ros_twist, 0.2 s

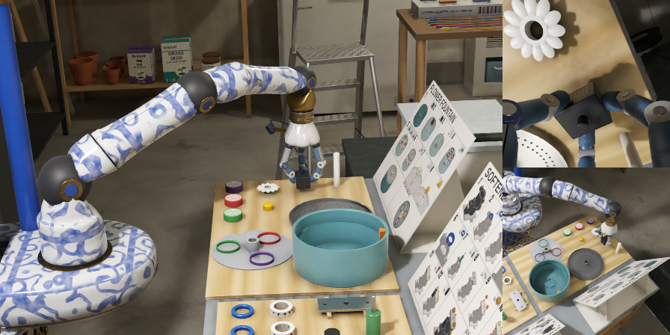R 597 325 48, -1 0 -100, 90 44 0, 36, tips 0 -27 146, 22 13 145, -22 13 146. Base. Camera 375 -1635 879, 4 93 -38, 100 -7 -5

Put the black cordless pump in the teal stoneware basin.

twist: {linear: {x: 0.013, y: -0.162, z: 0.105}, angular: {x: 0.00, y: 0.00, z: 0.00}}
gripper: {position: 0.021}
thumb: {thumb_x: 0.000, thumb_y: 0.000, thumb_z: 0.000}
index: {index_x: 0.000, index_y: 0.000, index_z: 0.000}
middle: {middle_x: -0.002, middle_y: -0.005, middle_z: -0.003}
cmd_vel: {linear: {x: 0.000, y: 0.000}, angular: {z: 0.00}}
